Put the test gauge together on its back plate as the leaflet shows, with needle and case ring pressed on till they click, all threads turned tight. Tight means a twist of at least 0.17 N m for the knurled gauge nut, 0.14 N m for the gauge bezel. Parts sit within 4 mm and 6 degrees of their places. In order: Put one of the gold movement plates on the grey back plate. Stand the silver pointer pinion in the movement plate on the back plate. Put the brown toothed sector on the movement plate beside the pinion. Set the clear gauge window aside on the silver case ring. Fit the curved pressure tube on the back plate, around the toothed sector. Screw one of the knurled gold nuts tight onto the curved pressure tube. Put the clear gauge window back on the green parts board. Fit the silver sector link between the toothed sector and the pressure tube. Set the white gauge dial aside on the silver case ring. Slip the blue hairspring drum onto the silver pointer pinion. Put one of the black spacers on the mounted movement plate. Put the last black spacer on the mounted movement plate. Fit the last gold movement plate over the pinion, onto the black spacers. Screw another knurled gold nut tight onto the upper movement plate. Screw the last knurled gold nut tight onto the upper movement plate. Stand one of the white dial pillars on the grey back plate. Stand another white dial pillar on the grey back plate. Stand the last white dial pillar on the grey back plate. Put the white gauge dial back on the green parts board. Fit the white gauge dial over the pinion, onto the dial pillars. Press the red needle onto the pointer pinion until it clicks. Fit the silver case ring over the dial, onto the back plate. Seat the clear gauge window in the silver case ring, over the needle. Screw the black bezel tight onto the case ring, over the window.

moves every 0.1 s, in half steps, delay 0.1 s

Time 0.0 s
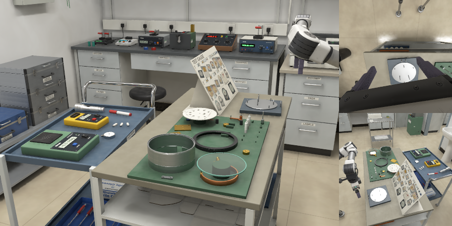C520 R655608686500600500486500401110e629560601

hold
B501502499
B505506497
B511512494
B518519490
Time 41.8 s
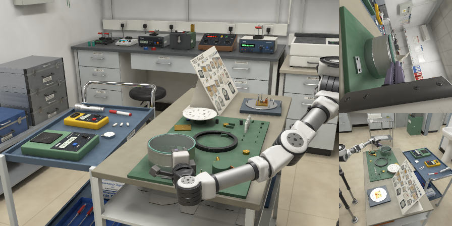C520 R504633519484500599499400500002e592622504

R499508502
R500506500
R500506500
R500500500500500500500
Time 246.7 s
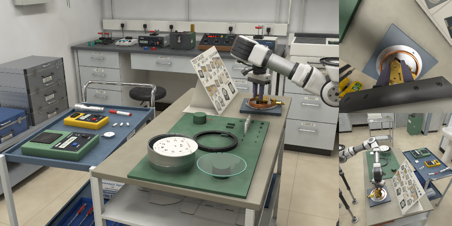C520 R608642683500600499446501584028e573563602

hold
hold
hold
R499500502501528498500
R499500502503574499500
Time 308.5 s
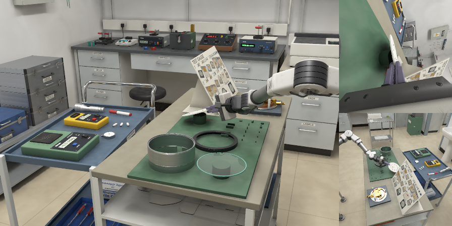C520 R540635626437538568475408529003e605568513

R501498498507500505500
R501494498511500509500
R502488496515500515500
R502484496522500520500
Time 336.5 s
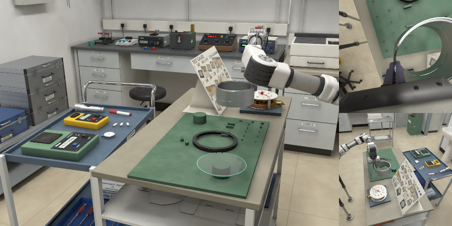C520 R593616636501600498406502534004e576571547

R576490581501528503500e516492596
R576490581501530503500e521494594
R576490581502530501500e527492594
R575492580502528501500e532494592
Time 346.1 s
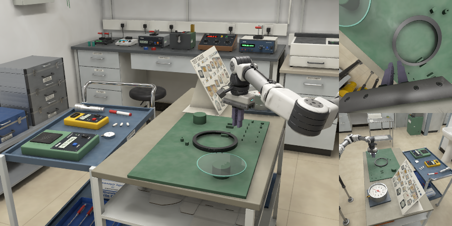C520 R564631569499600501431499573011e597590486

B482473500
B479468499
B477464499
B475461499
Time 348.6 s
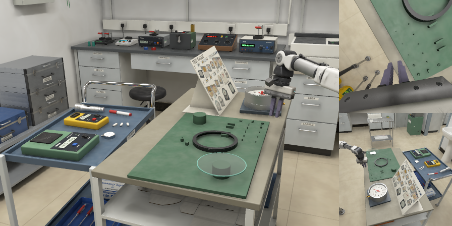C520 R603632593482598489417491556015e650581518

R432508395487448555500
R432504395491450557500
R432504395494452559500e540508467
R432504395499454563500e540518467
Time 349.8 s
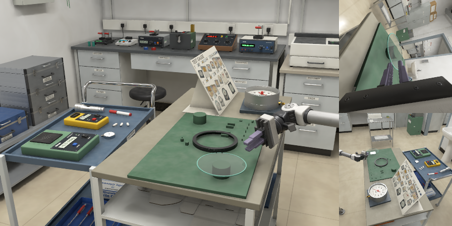C520 R565637532421529446473404487015e673603501

R496510494501498507500e499510502
hold
hold
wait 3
R493506497
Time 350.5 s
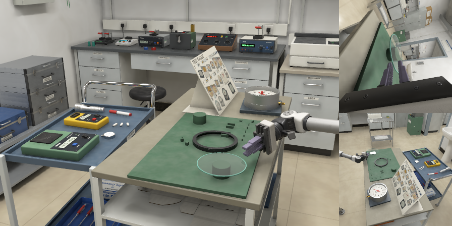C520 R564639531420525445479403486015e674606501

R486512492501500498500
R481518489
R480518491
R477514488
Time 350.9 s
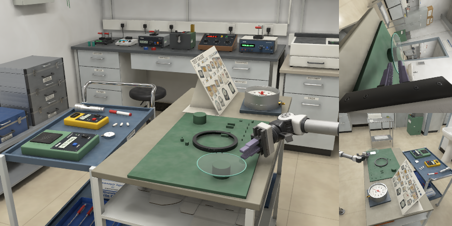C520 R561642529421526445478403486015e673607502

R478510486
R482506486
R487504490
R493498495
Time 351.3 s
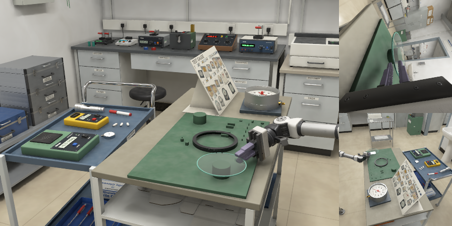C520 R557644527421526445478403486015e671608503

R496490498
R498482499
R498476499
R497474497502500501500
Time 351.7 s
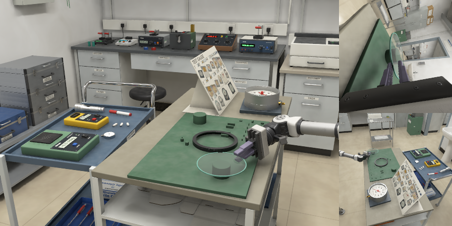C520 R556641526421526445478403486015e671608503

R497474497e502480496
R498484499
hold
hold
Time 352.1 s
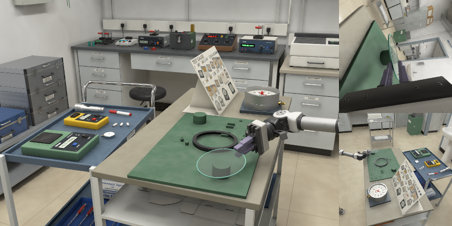C520 R556637526421526445478404485015e671604502

R500500500500500500485
hold
hold
hold
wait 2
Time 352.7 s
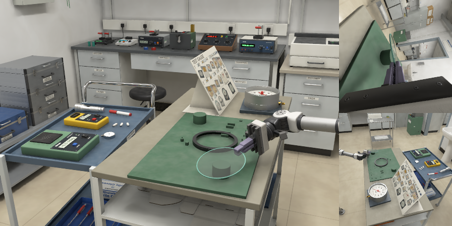C520 R556637526421526445478404485003e671604502

R500500500
R500496500496500505500
R500490500491500511500
R502482501488500519500
R504474502483500523500
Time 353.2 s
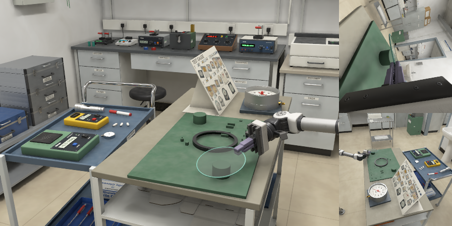C520 R556636526420522444482402488002e671605502

R503452503483500523500
R499432506486502518500e498482499
R485434526494506504500e486460503
R470452546501510487500
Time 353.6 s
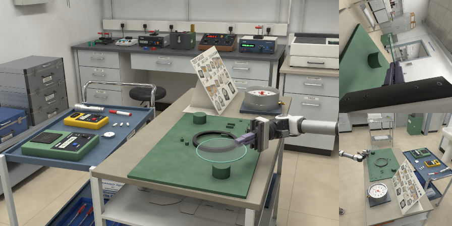C520 R556627527417504444496400499002e671605502

R468476560505514478500
R480494561504516476500
R499502563503518477500
R511502566505520478500
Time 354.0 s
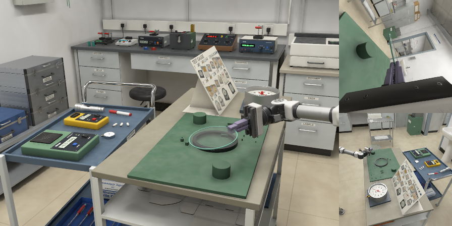C520 R550621537414516451483401498002e666597505

R519502567504520480500
R524502567504522480500e502466501
R528502566503522482500
R531502565505522483500
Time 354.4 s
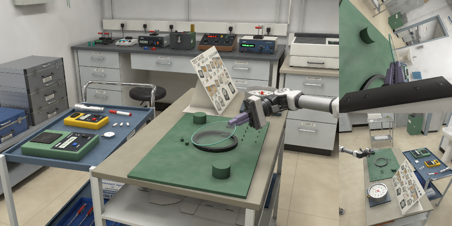C520 R554622551412530465468405498002e666592505

R531502565505522483500
R533502566504524485500
R534502567504526486500e508480497
R534500562505524489500e508482497
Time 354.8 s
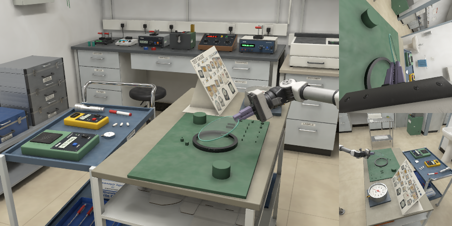C520 R560622565412542480457410501002e667588505

R522498540503516493500e504486500
hold
hold
hold
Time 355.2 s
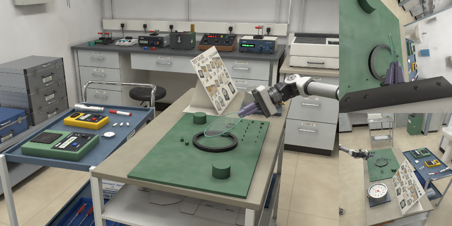C520 R565622573413548492452413505002e668585504

R500500500
hold
hold
R498500499
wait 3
R516500529502510496500
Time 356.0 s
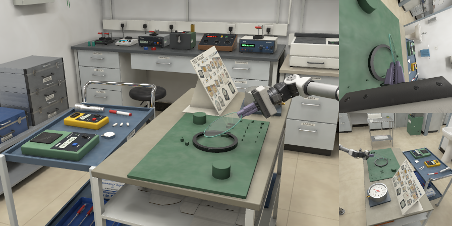C520 R565622573413548492452413505002e668585504

R531500555505520493500
R540498569506526492500
R541498567505528493500e508488497
R543500568505528493500e505488498
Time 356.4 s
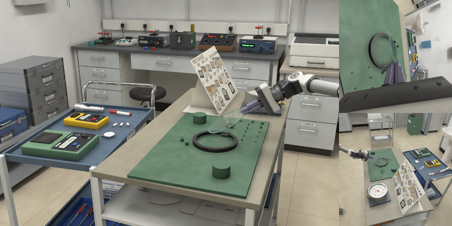C520 R571622584415552505449415509002e668584504

R541498567506528496500e502496501
R540496569508528497500
R540498569507528499500
R541498567509528499500
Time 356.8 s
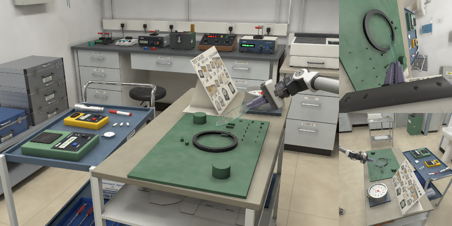C520 R579622598419554524448416516002e668583504

R543496568508528501500
R542496566507528503500e494510504
R543496568509528504500e491512505
R541496567511526505500e489518504
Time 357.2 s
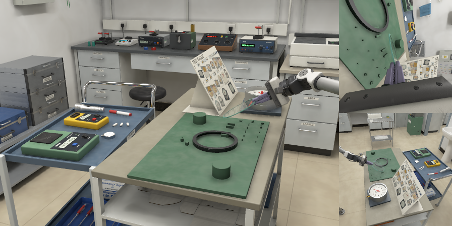C520 R588621612425551542453414521002e668585504

R542496566510526507500e489524506
R542494566510526507500e488530503
R543494566511526509500e483540508
R543492566513524510500
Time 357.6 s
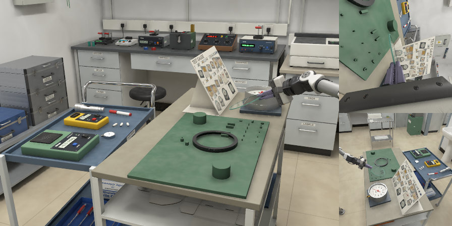C520 R596620626433544559461411522002e665590505

R542494566512524512500
R542494566512524512500
R542494564513522514500
R542492564513520514500
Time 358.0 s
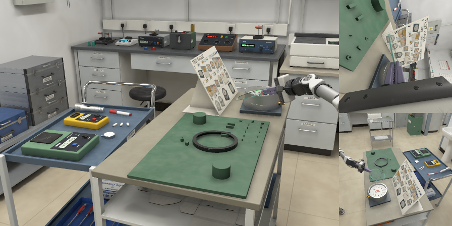C520 R605619640441533574472406520002e661600508

R542492564515520515500
R542492566515520515500
R540494563517520516500
R542498564516518518500
